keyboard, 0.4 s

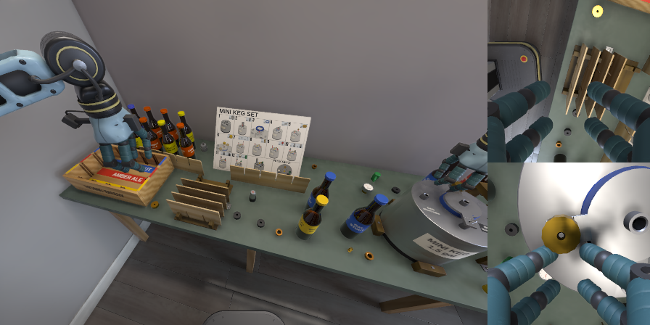R 623 415 333, 0 100 0, -58 0 -81, 17, tips 18 -16 131, 19 17 131, -19 16 131, -19 -16 131. L -263 298 303, 0 100 0, 0 0 100, 30, tips 18 23 131, 19 -23 131, -19 -23 131, -19 23 131. Base. Head 0 45. Camera 1370, 0 71 70, 100 0 0

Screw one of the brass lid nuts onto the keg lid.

R> d1 f1 z12 thumb 0 -5 0 index 0 2 0 middle 0 4 0 ring 0 -4 0 L> d1
